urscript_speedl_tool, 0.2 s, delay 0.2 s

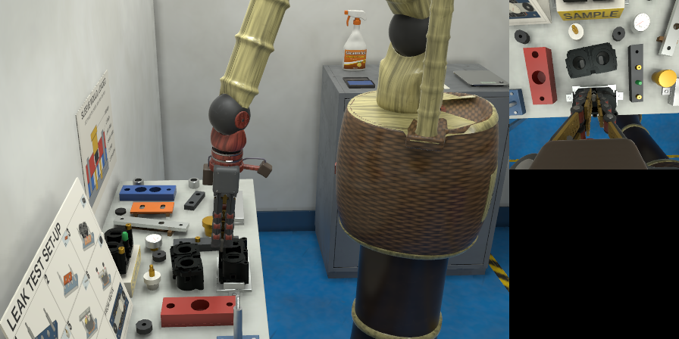R -68 661 1121, -7 100 -1, -5 0 100, 10. Camera 1611, 0 41 91, 100 0 0

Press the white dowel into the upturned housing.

speedl(in_tool([-0.007, 0.001, 0.030, 0.00, 0.00, 0.00]), a=5)
rq_move(255)
